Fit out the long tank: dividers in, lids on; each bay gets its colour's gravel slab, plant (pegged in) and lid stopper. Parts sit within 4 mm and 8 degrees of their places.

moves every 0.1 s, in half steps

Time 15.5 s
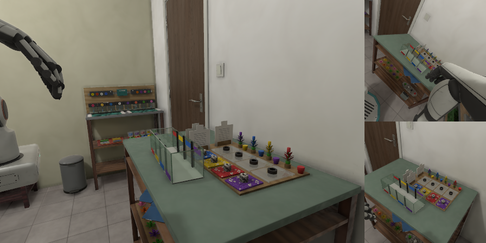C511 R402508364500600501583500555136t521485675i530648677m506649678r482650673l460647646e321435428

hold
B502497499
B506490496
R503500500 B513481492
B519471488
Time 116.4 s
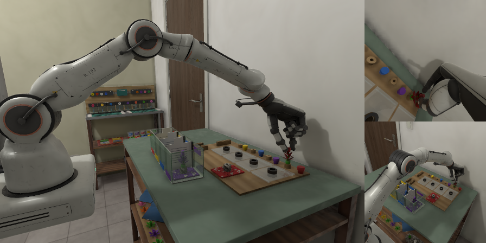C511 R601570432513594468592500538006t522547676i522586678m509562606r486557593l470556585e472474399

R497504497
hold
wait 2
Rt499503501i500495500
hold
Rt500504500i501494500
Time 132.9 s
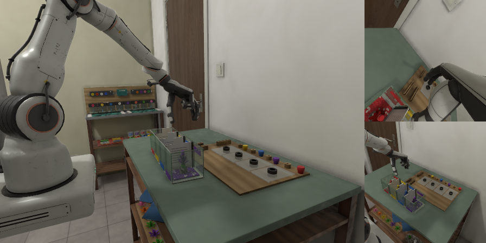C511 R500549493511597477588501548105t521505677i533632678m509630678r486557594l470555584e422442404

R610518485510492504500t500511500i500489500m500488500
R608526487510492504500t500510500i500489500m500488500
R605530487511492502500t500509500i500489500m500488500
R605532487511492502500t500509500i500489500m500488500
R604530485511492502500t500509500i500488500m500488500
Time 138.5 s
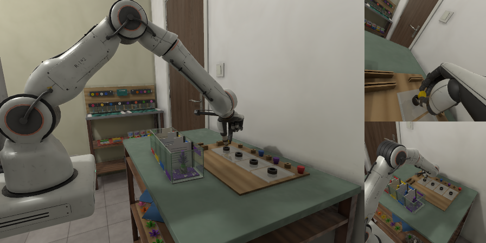C511 R551576482511596527536471589012t521550676i534585678m509583678r486561579l469559572e462462398

Ri497486495
Rl501500500
hold
R500502497
R500506497
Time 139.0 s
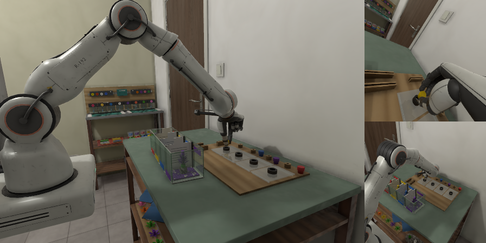C511 R551576482510596527536471589012t521550676i534585678m509582678r485561579l469559572e462462398

R500508497
R499506499
R498504496
R495500493
R495500490
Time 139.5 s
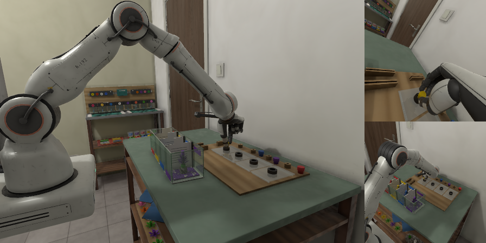C511 R551578481510596527536471589012t521550676i534585678m509582678r485561579l469559572e463463398

R495498493499500499500
R497500500489500503500
R501498508478500510500
R505498512471500512500t503523492i497485495m500490495
R506496514471500512500
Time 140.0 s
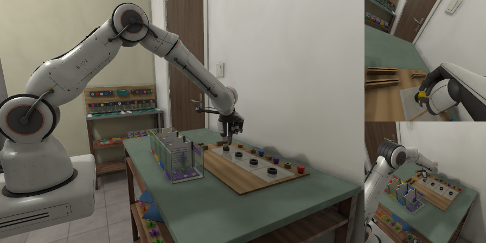C511 R551578481506598517537482591012t521550676i534584678m509582678r485561579l469559572e463464401

R505498512474500509500t504527491i496483494m500488495
R503500505482500505500t504525491i496484494m499489495
Rt503522493i496486495m499491496
R500500497
Rm500491496
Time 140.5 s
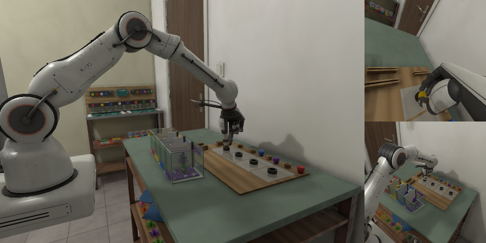C511 R552579482500600500538500593012t521550676i534585678m508582678r485561579l469559572e464467405

R500500497500500500500
hold
hold
R497510497t504527490i497483494m500489495
R497518497t504530489i497481493m500487494
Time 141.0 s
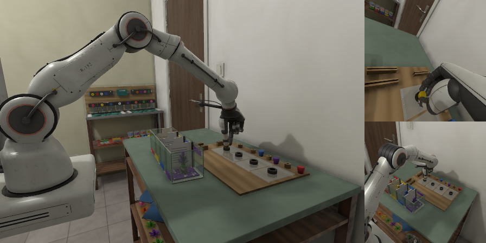C511 R552579482500600500538500593012t521550676i534585678m508582678r485561579l469559572e464467405

R499524499t504531488
R499526499i496481493
hold
R497522497t504533487i496484494m499486494
hold
hold
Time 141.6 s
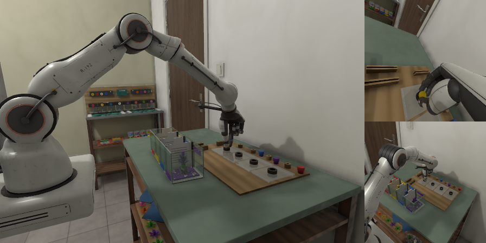C511 R552581483500600501538499593011t521549676i535583678m508581677r485561579l469559572e465468405

R498504496
R500486497
R500472500
R500462500
R499474499
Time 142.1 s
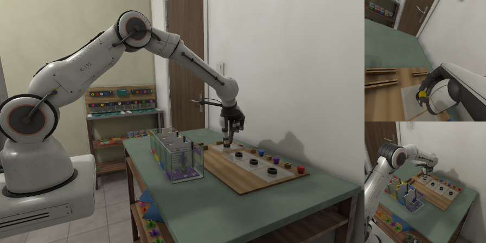C511 R552576483500600500538500593011t521550676i535584678m508581677r485561579l469559572e463466405

hold
R499498499
hold
hold
hold
R483470495
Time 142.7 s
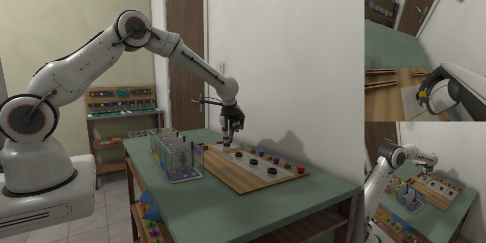C511 R552575483499600500538500593011t521550676i535584678m508581677r485561579l469559572e463466405

R464442492
R438428488500502497500t503531488m500486493
R418438484500502497500
R407440484
R404438482501500499500
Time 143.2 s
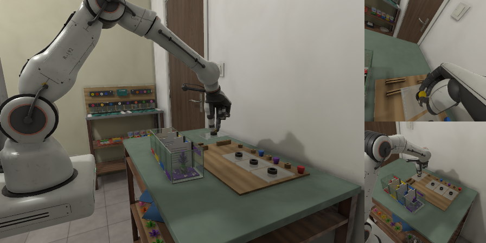C511 R533558480502600501539498592011t521550676i535584678m508582677r485561579l469559572e447450398

R405438483
R405440483500502500500
R405442483500502500500
R404444482500500500500
R400460480500500500500
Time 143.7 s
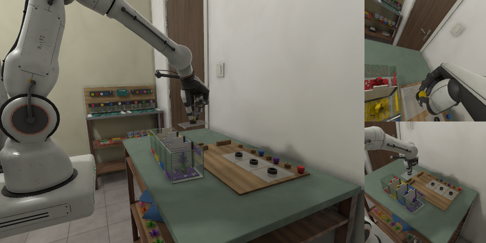C511 R508543475505600503540495591011t521550676i535584678m508582677r485561579l469559572e423437387

R394478481499500499500
R388498481499500499500
R396510482500502500500
R423526485
R453532490500500500500
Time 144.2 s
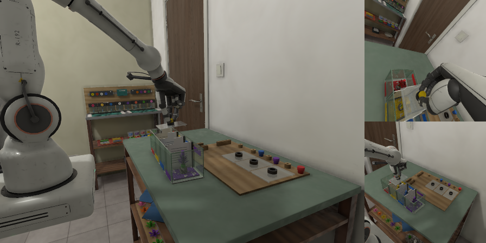C511 R483545471508600504542494591011t521550676i535584678m508582677r485561579l469559572e405433374

R480522496
R494506498500498503500t503528489i496484494
Rt503529489
Rt503523492i497487495m500489494
Rt502522493i497488496m500490495
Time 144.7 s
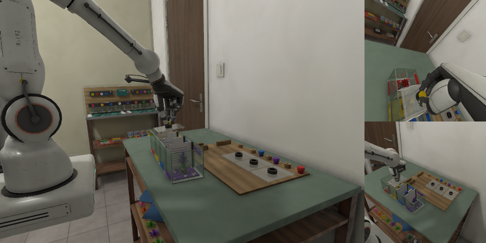C511 R482547471507600504541494591012t521550676i535585678m508582677r485561579l469559572e405433374

R499502499
R499508499499502499500i497487496
R500514500
R500520500
R500522497500502500500
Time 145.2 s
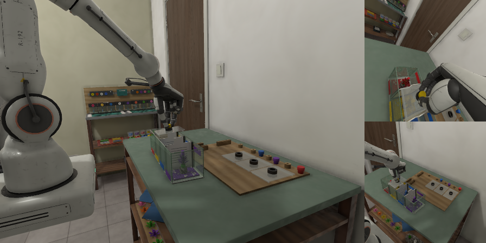C511 R482550471507600503542495591012t521550676i535585678m508582677r485561579l469559572e406433375

R500518497
R499512499500500500500
R497508497
R496504496
R498502496499500504500
